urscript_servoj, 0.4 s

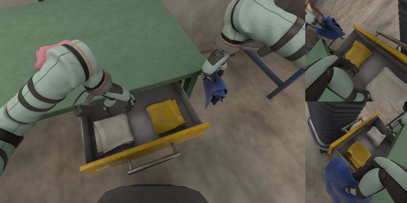R joints 75 58 -49 99 129 -116 -16, 516 -204 873, 15 -41 -90, -30 85 -44, 5, tips 14 23 105, 19 40 105, 4 41 105. L joints 54 39 -29 126 113 -129 50, 410 106 850, -10 26 -96, -33 90 28, 46, tips 13 -10 104, 17 -68 105, 3 -69 105. Torso joints 158. Base. Head 0 45. Camera 197 0 1253, 52 0 -86, 0 -100 0
servoj([1.3176, 1.0094, -0.8479, 1.7306, 2.2577, -2.0222, -0.2735]) # right
rq_move(240) # right
set_thumb([0.014, 0.023, 0.105]) # right
set_index([0.019, 0.040, 0.105]) # right
set_middle([0.004, 0.041, 0.105]) # right
servoj([0.9339, 0.6880, -0.5088, 2.2072, 1.9698, -2.2526, 0.8641]) # left
rq_move(110) # left
set_thumb([0.013, -0.010, 0.104]) # left
set_index([0.017, -0.068, 0.105]) # left
set_middle([0.003, -0.069, 0.105]) # left
set_torso([0.158])
set_base([0.000, 0.000, 0.0000])
set_head([0.0001, 0.7840])

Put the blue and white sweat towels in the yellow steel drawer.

servoj([1.3171, 1.0082, -0.8488, 1.7298, 2.2562, -2.0225, -0.2737]) # right
rq_move(255) # right
set_thumb([0.016, 0.055, 0.090]) # right
set_index([0.014, 0.020, 0.093]) # right
set_middle([0.004, 0.031, 0.099]) # right
servoj([0.9520, 0.7774, -0.4470, 2.2444, 2.0662, -2.2335, 0.8656]) # left
rq_move(109) # left
set_index([0.017, -0.069, 0.105]) # left
set_head([0.0001, 0.7869])
